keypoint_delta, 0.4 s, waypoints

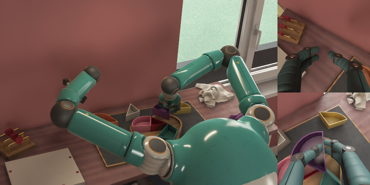R 187 1113 1701, 9 82 56, 99 -3 -11, 0, tips 0 -8 144, 12 6 146, -12 7 146. L -257 1089 1612, -49 86 16, 51 13 85, 22, tips 0 20 145, 12 -19 147, -12 -19 147. Base. Camera 1211, 2 52 85, 100 -5 0

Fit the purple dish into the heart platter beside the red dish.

R499514500497500499506500497t500523487i500481490m500482491 L500500500502501504498500496t500500500i500500500m500500500
